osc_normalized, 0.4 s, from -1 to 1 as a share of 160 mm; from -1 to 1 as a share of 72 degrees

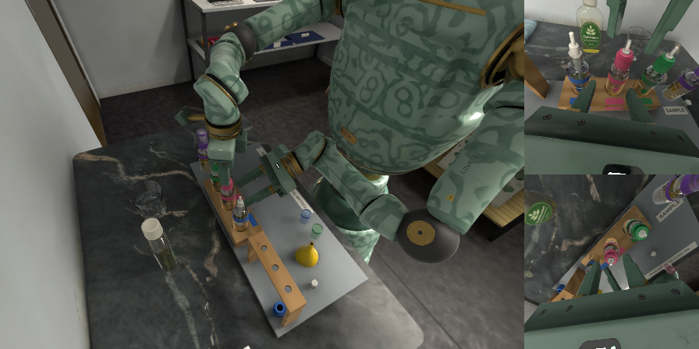R 505 -16 164, 0 0 -100, -51 -86 0, 40. L 465 0 89, 87 -13 -48, -17 -99 -3, 55. Base. Camera 645 369 607, -35 -57 -74, -88 47 6

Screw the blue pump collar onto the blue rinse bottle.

[0.000, 0.001, 0.018, 0.000, 0.000, 0.000, 0.28, -0.092, 0.129, 0.001, 0.211, 0.016, -0.055, 0.01, 0.000, 0.000, 0.000]
